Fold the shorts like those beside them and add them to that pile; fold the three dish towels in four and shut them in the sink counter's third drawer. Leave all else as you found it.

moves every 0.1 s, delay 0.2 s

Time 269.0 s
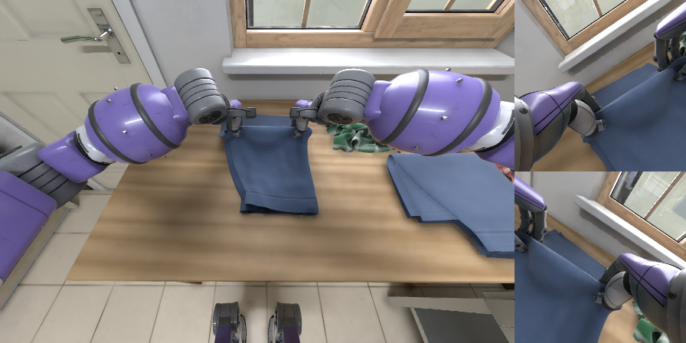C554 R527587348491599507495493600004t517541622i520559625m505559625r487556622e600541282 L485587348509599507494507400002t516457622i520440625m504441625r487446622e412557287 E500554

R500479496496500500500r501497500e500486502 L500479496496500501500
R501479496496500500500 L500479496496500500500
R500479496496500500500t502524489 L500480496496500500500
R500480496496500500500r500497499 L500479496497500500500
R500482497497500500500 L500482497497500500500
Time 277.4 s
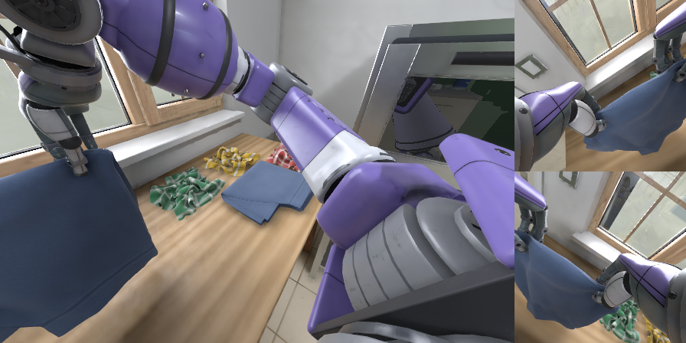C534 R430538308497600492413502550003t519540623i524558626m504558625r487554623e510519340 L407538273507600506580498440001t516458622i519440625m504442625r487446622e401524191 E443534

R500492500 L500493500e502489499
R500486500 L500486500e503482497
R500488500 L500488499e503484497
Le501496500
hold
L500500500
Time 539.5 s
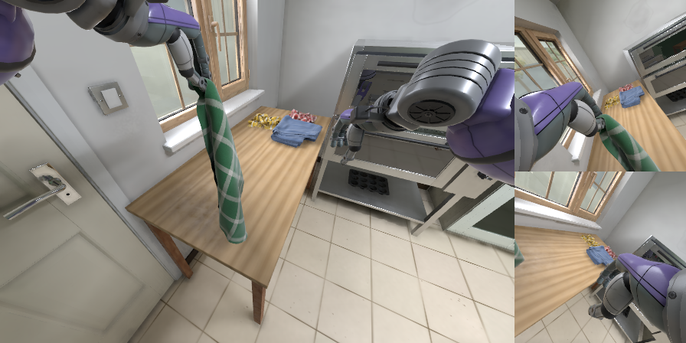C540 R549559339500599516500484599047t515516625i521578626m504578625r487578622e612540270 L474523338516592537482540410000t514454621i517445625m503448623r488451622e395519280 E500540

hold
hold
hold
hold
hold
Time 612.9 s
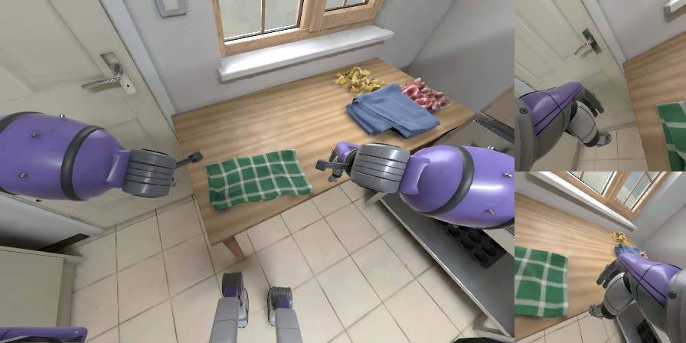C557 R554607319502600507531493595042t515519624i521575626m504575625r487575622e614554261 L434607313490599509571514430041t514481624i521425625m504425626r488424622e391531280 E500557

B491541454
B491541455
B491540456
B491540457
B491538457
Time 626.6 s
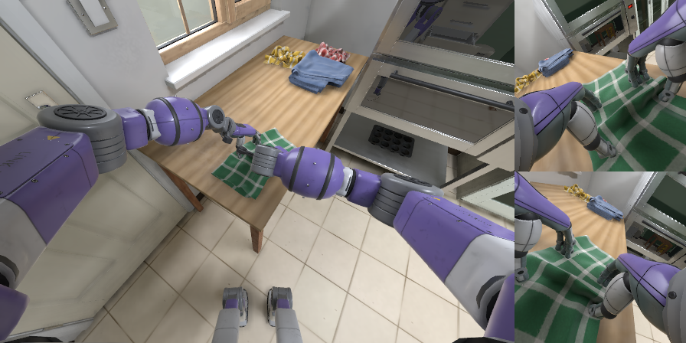C557 R513636342490599510561498579059t515511625i521585625m504584625r487582622e569581284 L491636363510599491422502438065t516493625i521416626m504411625r487414622e429555301 E500557

Rt499491499m500507500r500510499 Lt500486498m500508499r500506500
R500502500t500494499r500504499 Lt500493499i500507499m500510500r500512500
Rr500499500 Lt499499500m500509500r500512500
L499503499500500500500t499502500i500503500r500510500
Rt500503501i500498500m499498501r500496501 Lm500504500r500506500
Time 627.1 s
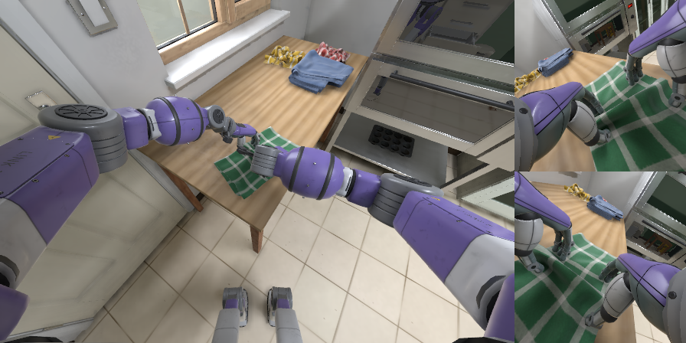C557 R512636342490599510561498579075t515501624i521590625m504591625r487593621e569581284 L491637363510599491422502438036t516476624i521428625m505422625r488424622e429555301 E500557

Rt500509501i500496500r500493500 Lt499506501i500496501m499499501r500499500
Rt500517500i500492500m500496500 Lt499513501i500489501m499492501r500489500
Rt501523499i500489500m500493500 Lt499517501i500485500m500487501r500484500
Rt501517499i500491500m500492500r500496500 Lt500516501i500488500m500487501r500486500
Rt500509499i500493500m500492500r500492500 Lt500514500m500490500
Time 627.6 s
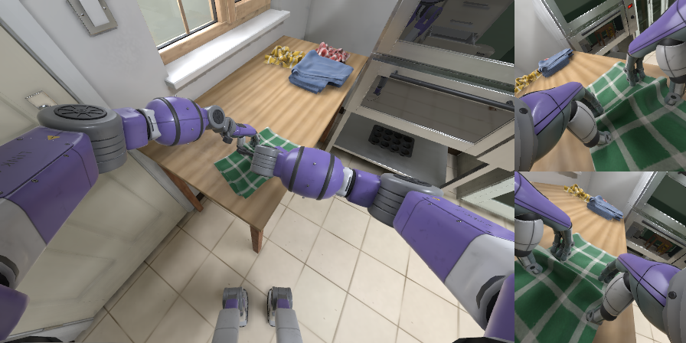C557 R512636342490599510561498579055t515515624i521582625m504588625r487585621e569581284 L491637363510599491422502438051t515485624i521419626m504419625r488419622e429555301 E500557

Ri500495500m500491500r500489500 Lt500510500m500493500
Rt499499500r500491500 Lt500508499
Rt500498500m500495500r500494500 Lt499500500i500502500m500501500r500502500
Rt500495501i500503500m500499500r500501501 Lt500491500i500503500r500505500
Rt500489501i500508500m500504501r500508501 Lt500479500i500509500m500506500
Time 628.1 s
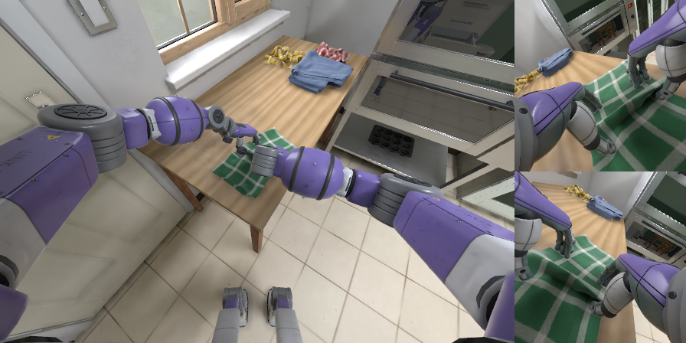C557 R513636342490599511561498579038t515523623i521573625m504579625r488573621e569581284 L491637363510599491422502438071t515498624i521413626m504410625r488412622e429555301 E500557

Rt500486501i500512500m500508501r500513500 Lt501468497i500514499m500509500
Rt499487500r500512499 Li500513498m500510499r500503500
Rt499490500m499507500r500509499 Lt501485497i500509499m500510499r500508500
Rt499493500m499506500r500503500 Lt500498500i500505500m500510500r500512500
Rt500495500 Lt499504501i500502500r500511500
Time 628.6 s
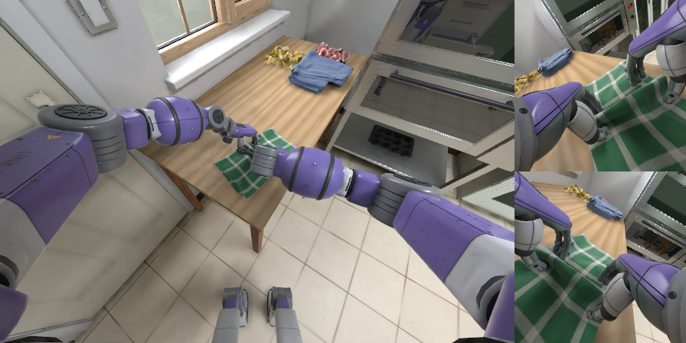C557 R512636342490599510561498579063t515507624i521586625m504585625r488588621e569581284 L491637363510599491422502438026t516467622i521429624m505421624r488421622e429555300 E500557

Rm500504501r500499500 Lt499505501i500501500m500505500r500509500
Rt500502500i500498500m500499501r500497500 Lt499504501m499504500
Rt500506500i500497500r500493500 Lt500507502i500496501m499500501r500499500
Rt501518500i500491500m500495500 Lt499513502i500490501m500493501r500491500
Rt502528497i500485499m500491499r500495500 Lt500518501i500486501m500489501r500485500
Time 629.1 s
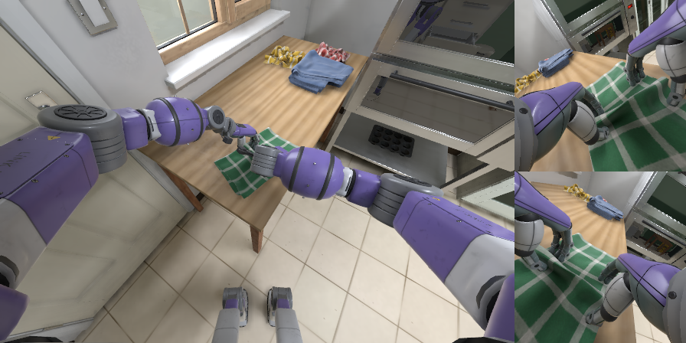C557 R512636342490599510561498579063t515508624i521583625m504587625r488583622e569581284 L491637363510599491422503438030t515473624i521429625m504427625r488430622e429555301 E500557

Rt501524496i500486498m500490499r500495500 Lt499518500m500489500
Rt500513497i500490498m500490499r500491500 L499503500500500500500t499516500m500491500
Rt499501500i500495500m500491500r500489500 Lt499512500
Rt499495502i500499501r500491500 L499503499t500509500m499496501
Rt500494502 Lt500501500i500502499m499501500r500502500
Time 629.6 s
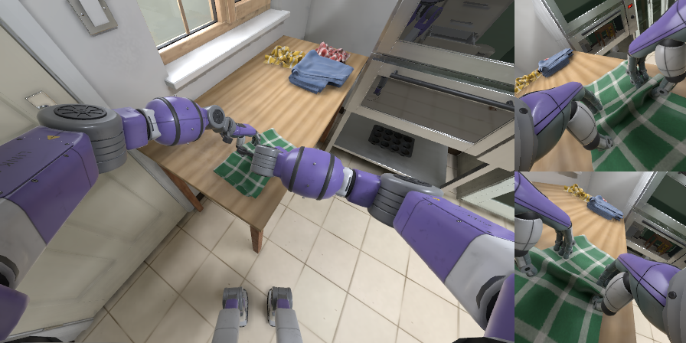C557 R512636342490599510561498579024t516532622i521567624m504574624r488571621e569581284 L491636363510599491422502438062t515492624i521416626m504414625r488416622e429555300 E500557

Rt500493502i500504501m500501501r500501500 Lt500493500i500501500m500501500r500504500
Rt500488501i500510501m500506501r500509500 Lt501483500i500505500m500504500
Rt499485501i500514501m500510501r500512500 Lt501474497i500510499m500506499
Rt499486500m500510501r500512500 Lt501475496i500511499m500507499r500502500
Rt499489500m499509501 Lt500485497i500508499m500507499r500505500
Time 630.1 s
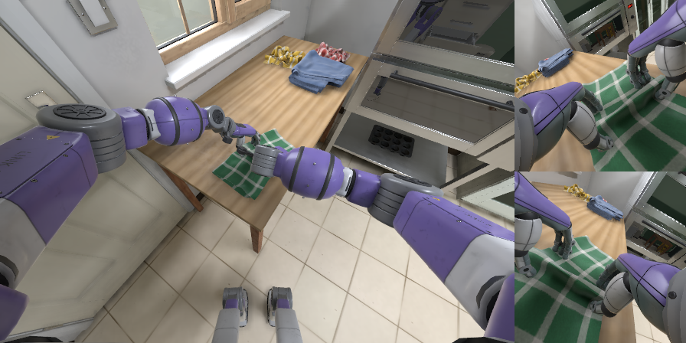C557 R512636342490599510561498579042t515519624i521576626m504576625r488576622e569581284 L491637363510599491422502438046t516481624i521422625m504417625r488419622e429555301 E500557

Rt500493500m499507501r500503500 Lt500498500m500506500r500507500
Rt500495500 Lt499504502i500501500m500505501r500508500
Rm500505501 Lt499505502
Rt500505500i500498499m500500501r500495500 Lt500505502i500498501
Rt501515499i500494499m500497500r500494500 Lt500509502i500495501m500499501r500497500
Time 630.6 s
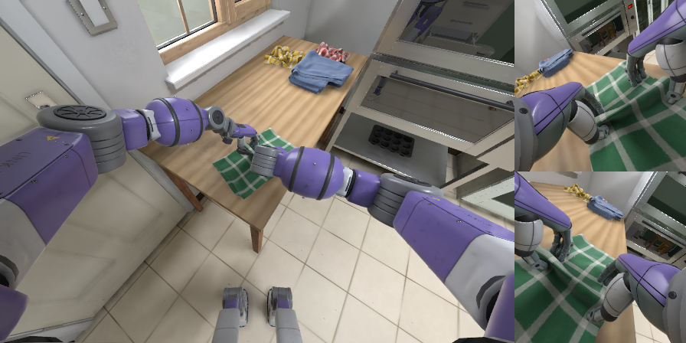C557 R512636342490599510561498579060t515508624i521582626m504583625r488583621e569581284 L491637363510599492422503438028t516470623i521430624m504424625r488428622e429555300 E500557

Rt501524497i500489498m500494499 Lt500514502i500492501m500497501r500492500
R500502500t502525496i500488499m500492499r500496500 Lt499515501i500492500m500496500r500491500
Rt501513498m500492500r500495500 Lt499514500m500495500
Rt500502500m500493500r500493500 Lt499512500
Rt499496501m500494500r500493500 Lt499510500
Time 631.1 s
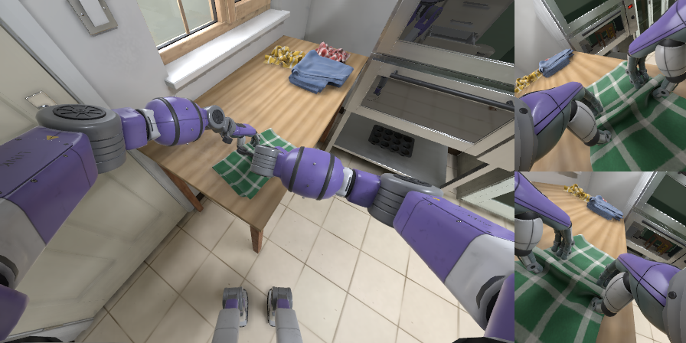C557 R512636342490599510561498579023t517534621i521568624m504576624r488575621e569581284 L491636363510599491422503438046t515482624i521420625m504421625r488420622e429555300 E500557

Rt499495502i500500501r500494500 Lt499508500
R500501500500500500500t499495502i500502501m500498501r500498500 Lt500498500i500501500r500504500
Rt499492502i500505501m500502501r500504500 Lt500490500i500504500m500502500r500505500
Rt500488501i500509501m500506501r500510500 Lt501482498i500508499m500504499
Rt500488501i500509501m500507501r500510500 Lt501476496i500511499m500506499
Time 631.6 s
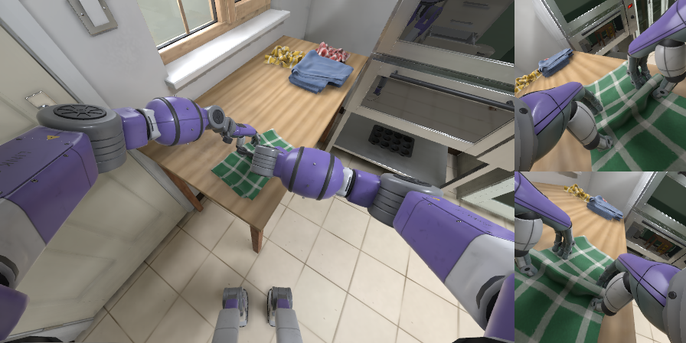C557 R512636342490599511561497579031t515526624i521571625m504572625r488570621e569581284 L491636363510599491422502438048t515484624i521422625m505420625r488423622e429555301 E500557

Rt500490500i500506500m500507500 Lt501483497m500506499r500503500
Rt500493500m500506501 Lt500495500i500504500r500505500
Rt500495500m499505501 Lt499503502m500504501r500506500
Lt499505502i500499501r500505500
Rt500503500i500499500m500501500r500496500 Lt500505501
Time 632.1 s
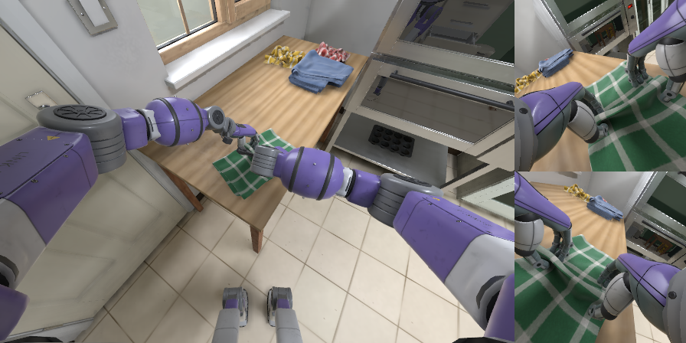C557 R512636342490599511561498579049t515514624i521578625m504578625r488578621e569581284 L491637363510599491422503438023t516467622i521431624m505426624r488429622e429555300 E500557

Rt500512499i500495500m500498500r500495500 Lt500508501i500497500m499500500r500498500
Rt501519497i500491499m500496499r500495500 Lt500511501i500494500m499498500r500493500
Rt501522496i500489498m500494499 Lt499512501m500497500r500493500
Rt501512498i500493499m500494500r500496500 Lt499511501m500497501
Rt500502500r500495500 Lt499510501m500497501
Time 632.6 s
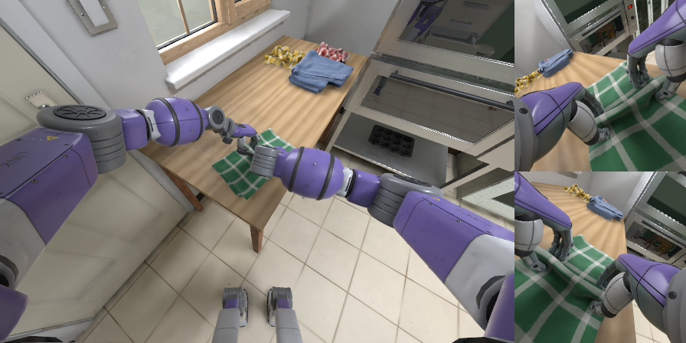C557 R512636342490599511561498579027t516531622i521570624m504575624r488573621e569581284 L491637363510599491422503438035t516476623i521426625m504426624r488425622e429555300 E500557

Rt499496502i500500501m500497501r500494500 Lt499509501
Rt499495502m500497501r500495500 Lt499508501
Rt499496501
Rm500498500r500497500
Rt500498501 Lm499499501
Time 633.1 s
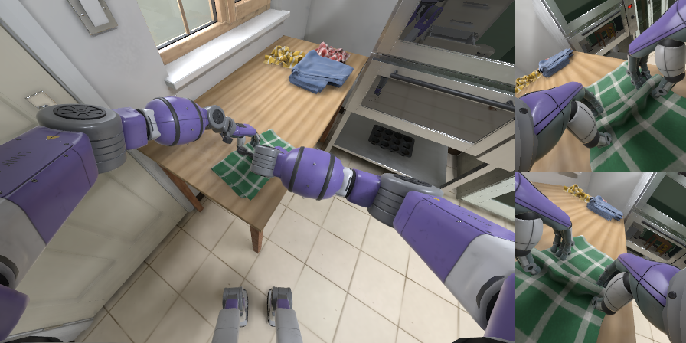C557 R513636342491599511561497579024t515530623i521567625m504570625r488566621e569581284 L491636363510599491422502438045t515484624i521425625m504423625r488424622e429555301 E500557

Rt500498501
Rt500498501i500501501
Ri500501500r500499500 Lt500503500
hold
Rr500498500 Lt500502500m500499500
Rt500498500r499500500 Lt500499500m500501500r500503500
Rt500496500i500503500m500502500r500504500 Lt501490499i500504500m500503499r500506500
R500502500500500500500t500494500i500504500r500508500 Lt501480497i500510499m500506499
Rt500494500m500503500r500509500 L499504500500500499500t502470493i500516497m500509498
R500501500t500497500i500500501m500501501r500505500 Lt502473492i500515496m500510498r500504500
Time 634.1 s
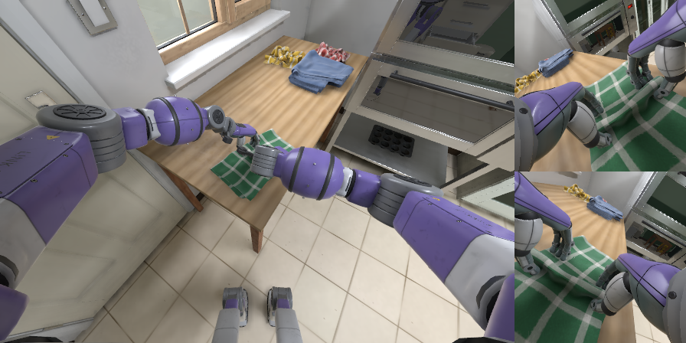C557 R513636342490599511561497579031t515525624i521571625m504570624r488569621e569581284 L491637363510599491421502438028t516472623i521431625m504427625r488429622e429555301 E500557

Rr500503500 Lt501486496i500509498m500509499r500505500
Ri500499500m499501501r500498500 Lt500498500m500507500r499506500
R500501500501500499500t500509499i500496499m500499500r500495500 Lt499504503i500502501r499506500
Rt501520496i500490498m500496499 L499502500500500500500t499505502i500501500
Rt502528491i500486496m500493498 Lt499509503i500498501m500499501r500500501
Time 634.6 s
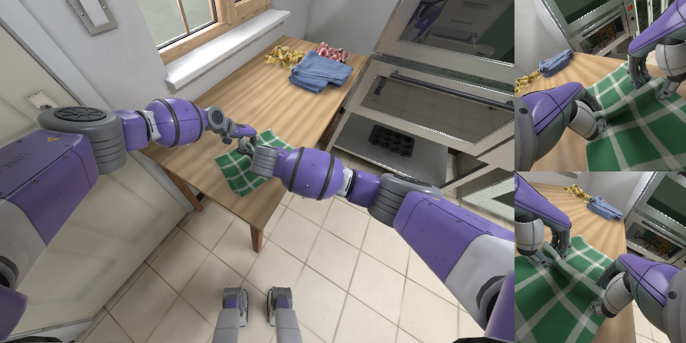C557 R512636342491599511561497579031t515524624i521570625m504571625r488570621e569581284 L491637363511599491422504438004t517458620i521440623m504437624r487436621e429556300 E500557

R500501500t502524491i500486496m500491498r500496500 Lt499511503i500495501r500498500
Rt501514494m500492498r500495500 L499502499t499510503i500495502m500497502r500497500
Rt501511496i499491498 L499502499500500500500t499503501m500498501r500501500
Rt501510497m500496500r500495500 Lt500496500i500502500m500500501r500504500
Rt501512496i499489497m500496500r500496500 Lt501487497i500508498m500502500
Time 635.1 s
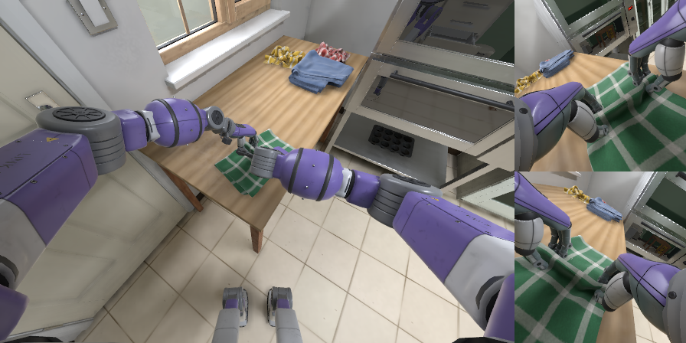C557 R513636342491599512561496579001t517545619i521560623m504562623r488564622e569581284 L491637363511599492422504438017t516468623i521435625m504437624r487436621e428556300 E500557

Rm500495500r500495500 Lt502479493i500513496m500505499
Rt501513494i500488496m500494498r500495500 Lt502477490i499513495m500507497r500502500
Rt501512495 L500503500500500500500i499510496m500507498r500502500
Rt501515493i500486495m500494497 Li499511496r500502500
Rt501516493m500494498 Lt502483492i500512496m500506498r500502500
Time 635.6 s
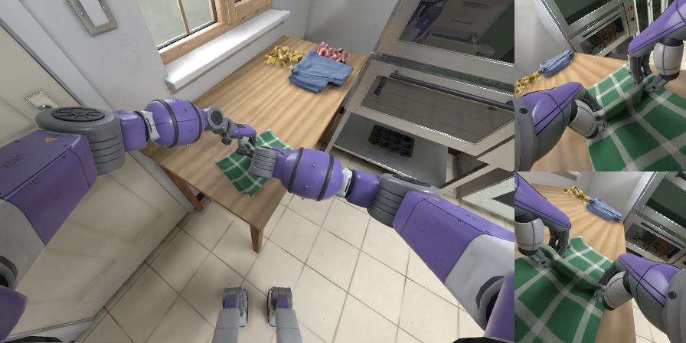C557 R512636342491599512561496579001t517545620i520560624m504560624r487559622e569581284 L491637363512599492422505438001t516457621i520441624m504439624r487441621e428556300 E500557

R500502500501500499500i500485495r500497499 Lt502482492m500507498r500502500
L499502500500500500500i500513496r500502500
R500502500500500500500t501517492i499484494m501493497r500497499 Lt502481491m501507498r500502500
Li499514495m501508498r500503500
L499503500t502480491
Rm500493497 Lm500508497
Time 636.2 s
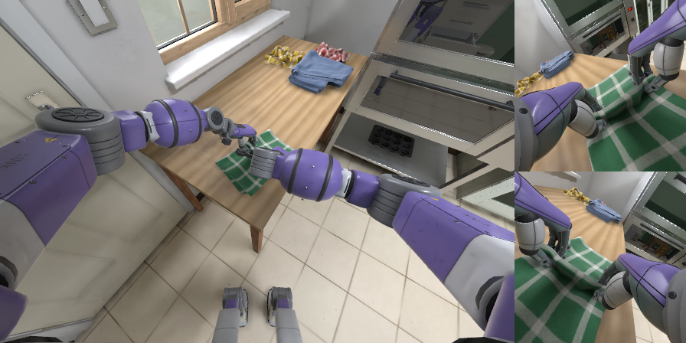C557 R512636342492599513561495579000t517545621i520561625m504560624r487558622e569581284 L491637363512599493421505438001t516457622i520442624m504441625r487443622e428556300 E500557

Lt502479490i500514494
Li500515494m500508497r500502500
hold
hold
Rt502518492
hold
Rr500497499
Ri500483494m500492497
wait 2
Rt502518491
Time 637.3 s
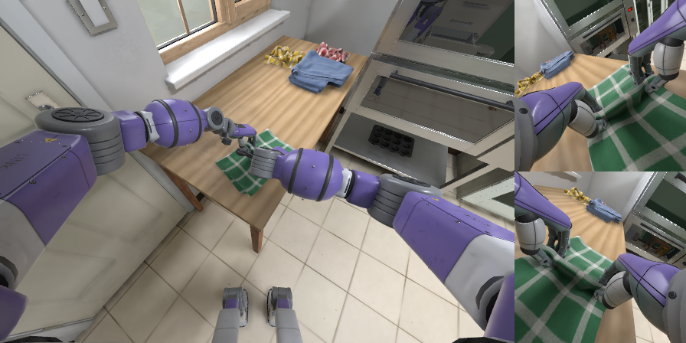C557 R512636342492599513561495579000t517545621i520561625m504559625r487556622e569581284 L491637363512599493421505438001t516457622i520442624m504441625r487444622e428556300 E500557

Rr500498500
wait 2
Ri500482494
hold
Rt501519491m501492497
Ri499482493
Rm501491497
R499499500t501520490m501491496r500498500 L499499499
R499494500 L499494499
R500490500i498482493 L499490500t502479490
R500487500 L499487501m501508497e495488503
R500487500 L500487500t502479490r500501499e496487503
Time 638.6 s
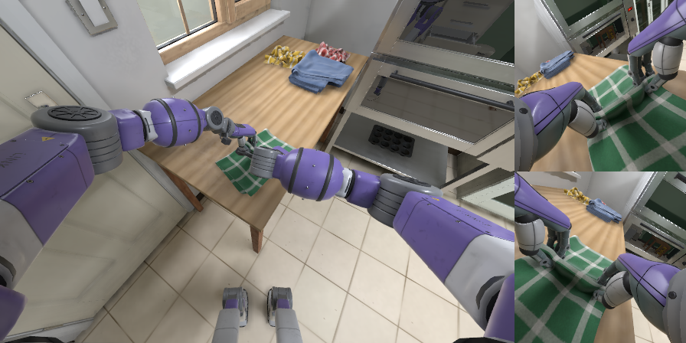C557 R512634342492599512561495579000t518544621i522560626m505558625r487554622e570581284 L491635362512599493422505438000t516457622i520442625m504442625r487445622e427554300 E500557

R500487500 L501487500500500499500i500516494e496488502
R500487501t501521490 L500487500e496490501
R500488500 L500488499t502478490r500501500e496491501
R500488500 L500487500e496491501
R501488500i499481492m500491496 L500488500m500508496r500502500
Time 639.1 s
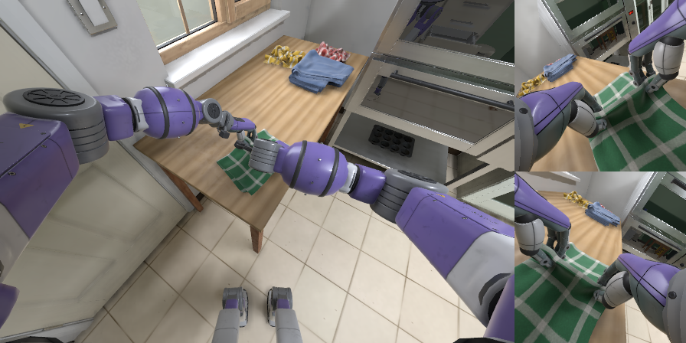C557 R512626342492599513561495579000t517545622i521560626m505558625r487553622e570579285 L491627363513599493422506438000t517457622i521442625m505442625r487445622e424548301 E500557

R500492500 L500491500t502478489i499517493
R500497500
hold
hold
hold
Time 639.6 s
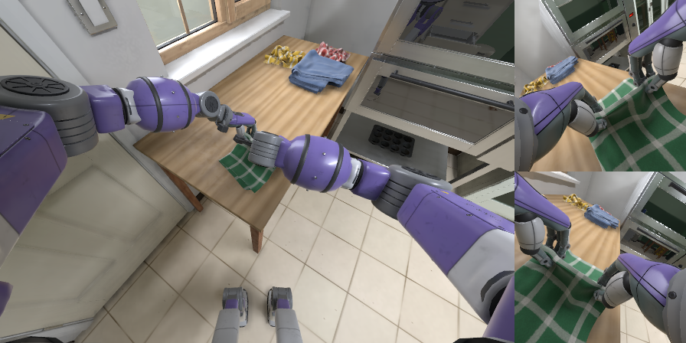C557 R512623342492599513561495579000t517545622i520560626m504558625r487553622e571578286 L491623362512599493422505438000t517456622i520441625m504442625r487447622e423545301 E500557

R500500500
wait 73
R500493500e501494504 L500493500
R500486500501500499500 L500485500
R500482500 L500481501
R500483500 L500483500
R500483500 L499483500501500499500
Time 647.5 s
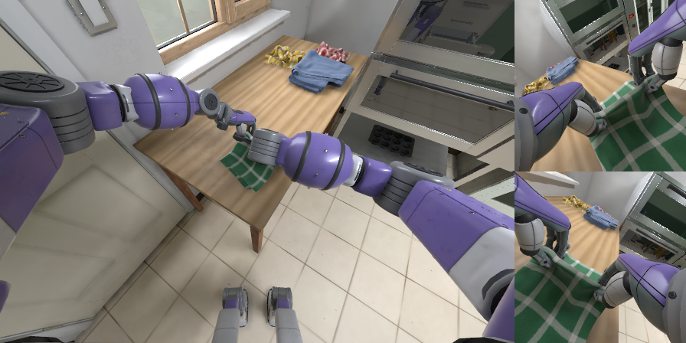C557 R512619342493599513561494579000t517545622i520560626m504558625r487553622e571576288 L491619363513599493422505438000t517456622i520441625m504442625r487447622e422542301 E500557

R500482500 L500483499
R499482500 L500482500
R499482500501500499500 L500482500
R500483500 L500483500
R500482500 L500482500500500499500e497487500
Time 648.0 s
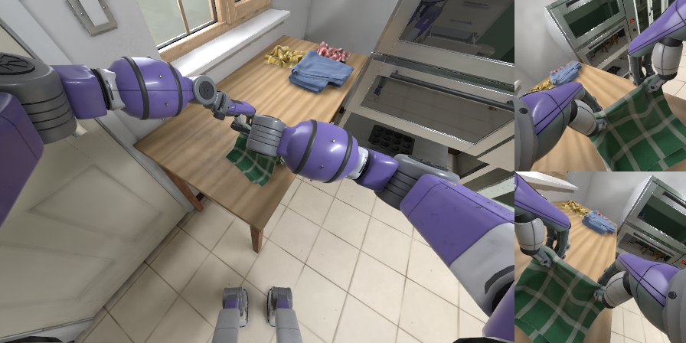C557 R512609342493599514561493579000t517545622i520560626m504558625r487553622e571573290 L491609363513599494422507438000t517456622i520441625m504442625r487447622e419536301 E500557

R500483500e500491506 L500482500
R500483500 L500483500
R500483500501500499500 L500483500
R500482500 L500482500501500500500
R500482500 L500482500
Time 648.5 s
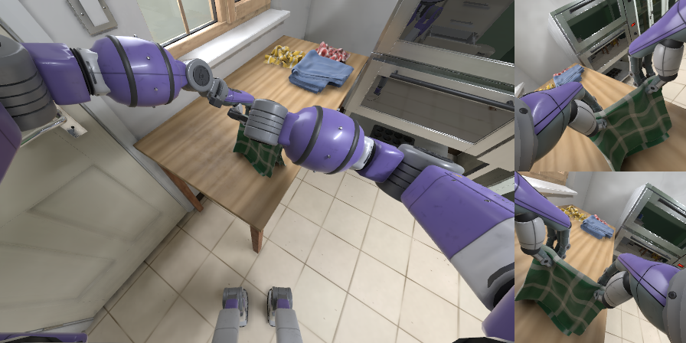C557 R512601342494599515561492579000t517545622i520560626m504558625r487553622e571569293 L491601363514599494422507438000t517456622i520441625m504442625r487447622e417530300 E500557

R500483500500499500500e502487507 L499483499500499499500
R500488500501495499500e507487505 L498488495500495499500
R501493499501491499500e512491500 L497493490501491500500
R501496498500489500500 L497496487501489500500
R502495498500488500500 L497495486501488500500
